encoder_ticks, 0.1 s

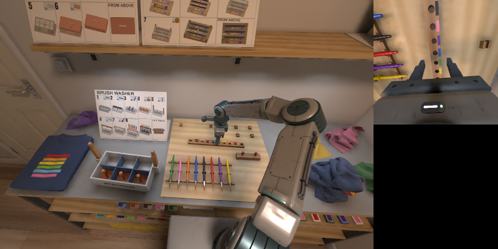R joints 35 68 55 93 -65 57 -44, 614 6 61, -1 1 -100, 100 -4 -1, 56. Torso joints 609. Base. Camera 5 154 802, 69 3 -72, 5 -100 0
2442,2818,2676,3108,1311,2693,1547,56,609,0,0,2048

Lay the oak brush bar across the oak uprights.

2436,2841,2663,3102,1290,2679,1556,56,608,0,0,2048
